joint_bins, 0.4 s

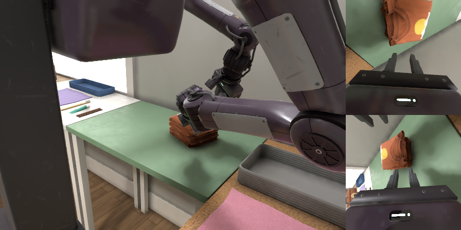R joints 24 30 -86 106 20 -45 95, 401 75 144, 62 46 -64, -10 -76 -65, 25. L joints 85 -2 -119 65 -82 -23 -29, 558 97 186, 34 47 -82, 12 84 53, 34. Torso joints 898. Base. Camera -176 -428 482, 64 67 -38, 73 -68 2

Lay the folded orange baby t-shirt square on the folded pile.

128 136 115 144 145 124 118 161 157 199 139 221 150 122 141 163 128 128 128 128
